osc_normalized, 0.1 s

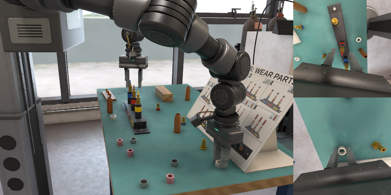R 597 -313 15, 0 0 -100, -26 97 0, 25. L 345 62 151, 0 0 -100, -96 26 0, 41. Base. Camera 342 -919 414, 6 95 -31, 100 -6 1

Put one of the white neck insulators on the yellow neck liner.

[0.000, 0.000, 0.000, 0.000, 0.000, 0.000, 0.65, 0.000, 0.000, 0.000, 0.000, 0.000, 0.000, 0.14, 0.000, 0.000, 0.000]
